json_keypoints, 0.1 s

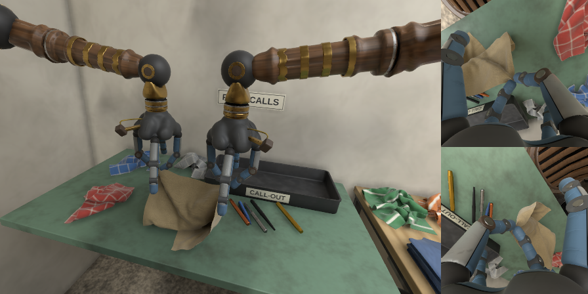R 460 -104 187, 0 0 -100, -7 100 0, 0, tips 0 -10 175, 115 0 177, 0 8 174, -116 0 177. L 498 125 170, 1 0 -100, -38 93 0, 0, tips 0 11 175, 116 0 177, -1 -9 174, -127 0 173. Base. Camera -42 -196 485, 90 22 -36, 26 -96 6
{"right": {"points": [460.2, -104.4, 306.9, 460.4, -114.2, 186.9, 459.0, -94.3, 186.9], "thumb": [0.0, -10.2, 175.4], "index": [115.2, -0.2, 176.8], "middle": [-0.4, 8.1, 174.5], "ring": [-115.7, -0.1, 177.2]}, "left": {"points": [497.1, 125.1, 289.9, 494.1, 134.7, 169.9, 501.7, 116.1, 169.9], "thumb": [0.0, 11.0, 175.4], "index": [115.8, -0.2, 177.0], "middle": [-0.5, -8.7, 174.5], "ring": [-126.8, 0.1, 172.5]}, "base": [0.0, 0.0, 0.000]}

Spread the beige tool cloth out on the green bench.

{"right": {"points": [469.6, -93.8, 325.9, 469.2, -103.6, 205.9, 468.9, -83.6, 205.9], "thumb": [0.0, -6.2, 173.1], "index": [115.2, -0.3, 176.8], "middle": [0.1, 2.6, 170.5], "ring": [-115.5, 0.0, 177.3]}, "left": {"points": [497.0, 135.3, 313.7, 494.3, 145.0, 193.7, 501.3, 126.3, 193.7], "thumb": [0.0, 7.7, 173.5], "index": [116.1, -0.2, 176.8], "middle": [0.4, -2.7, 171.0], "ring": [-129.8, 0.1, 170.8]}, "base": [0.0, 0.1, 0.000]}
